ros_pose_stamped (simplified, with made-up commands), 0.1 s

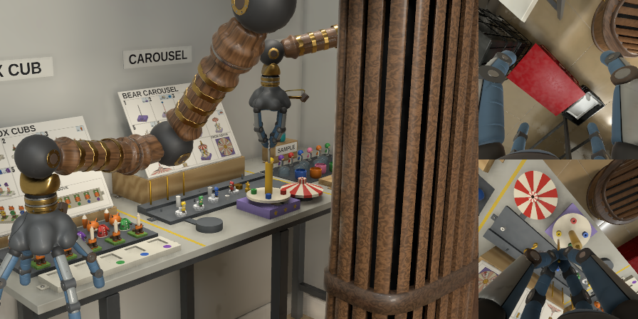R 598 -267 1009, 0 0 -100, -7 100 0, 0, tips 0 -9 179, 11 -1 179, 0 10 180, -9 0 179. L 249 653 900, 0 0 -100, 0 -100 0, 195, tips 0 110 179, 110 0 179, 0 -110 179, -110 0 179. Base. Camera -886 1140 1487, 73 -63 -25, -65 -76 0
right_pose: {position: {x: 0.5976, y: -0.2669, z: 1.0092}, orientation: {x: -0.035, y: 0.999, z: 0.001, w: 0.001}}
right_gripper: {position: 0.0000}
right_thumb: {thumb_x: 0.0000, thumb_y: -0.0091, thumb_z: 0.1791}
right_index: {index_x: 0.0111, index_y: -0.0005, index_z: 0.1789}
right_middle: {middle_x: 0.0003, middle_y: 0.0104, middle_z: 0.1796}
right_ring: {ring_x: -0.0087, ring_y: 0.0000, ring_z: 0.1794}
left_pose: {position: {x: 0.2494, y: 0.6526, z: 0.9005}, orientation: {x: -1.000, y: 0.000, z: 0.001, w: 0.001}}
left_gripper: {position: 0.1954}
left_thumb: {thumb_x: 0.0000, thumb_y: 0.1097, thumb_z: 0.1788}
left_index: {index_x: 0.1098, index_y: 0.0000, index_z: 0.1788}
left_middle: {middle_x: 0.0000, middle_y: -0.1098, middle_z: 0.1788}
left_ring: {ring_x: -0.1098, ring_y: 0.0000, ring_z: 0.1788}
base: {forward: 0.0000, left: 0.0000, turn_left: 0.000}

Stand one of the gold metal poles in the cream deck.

right_pose: {position: {x: 0.5977, y: -0.2667, z: 1.0049}, orientation: {x: -0.034, y: 0.999, z: 0.001, w: 0.000}}
right_thumb: {thumb_x: 0.0000, thumb_y: 0.0034, thumb_z: 0.1716}
right_index: {index_x: -0.0071, index_y: -0.0004, index_z: 0.1678}
right_middle: {middle_x: 0.0003, middle_y: -0.0097, middle_z: 0.1670}
right_ring: {ring_x: 0.0101, ring_y: 0.0000, ring_z: 0.1676}
left_pose: {position: {x: 0.2492, y: 0.6525, z: 0.9006}, orientation: {x: -1.000, y: 0.000, z: 0.001, w: 0.001}}
base: {forward: -0.0001, left: 0.0000, turn_left: 0.000}
